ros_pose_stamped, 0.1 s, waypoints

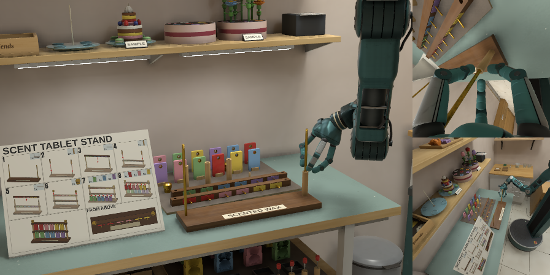R 410 -216 119, 22 44 -87, -97 -1 -25, 29, tips 0 -23 153, 20 11 152, -20 12 153. Base. Camera -502 1053 667, 71 -65 -28, -68 -73 -3
pose: {position: {x: 0.4103, y: -0.2158, z: 0.1192}, orientation: {x: -0.705, y: 0.661, z: 0.074, w: 0.246}}
gripper: {position: 0.0289}
thumb: {thumb_x: 0.0000, thumb_y: -0.0227, thumb_z: 0.1526}
index: {index_x: 0.0196, index_y: 0.0113, index_z: 0.1525}
middle: {middle_x: -0.0199, middle_y: 0.0115, middle_z: 0.1526}
base: {forward: 0.0000, left: 0.0000, turn_left: 0.000}

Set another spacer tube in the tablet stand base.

pose: {position: {x: 0.4040, y: -0.2291, z: 0.1458}, orientation: {x: -0.706, y: 0.660, z: 0.075, w: 0.247}}
gripper: {position: 0.0288}
thumb: {thumb_x: 0.0000, thumb_y: -0.0228, thumb_z: 0.1526}
index: {index_x: 0.0200, index_y: 0.0119, index_z: 0.1523}
middle: {middle_x: -0.0200, middle_y: 0.0117, middle_z: 0.1531}
